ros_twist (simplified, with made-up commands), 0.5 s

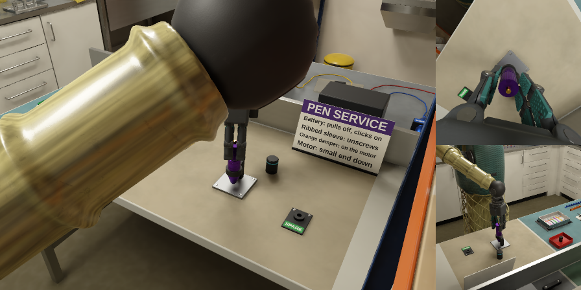R 833 -260 125, -1 0 -100, 88 48 0, 38. Base. Camera 193 -623 632, 69 45 -56, 55 -84 1

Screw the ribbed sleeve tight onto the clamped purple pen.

twist: {linear: {x: 0.000, y: 0.000, z: 0.001}, angular: {x: 0.00, y: 0.00, z: -0.58}}
gripper: {position: 0.027}
cmd_vel: {linear: {x: 0.000, y: 0.000}, angular: {z: 0.000}}
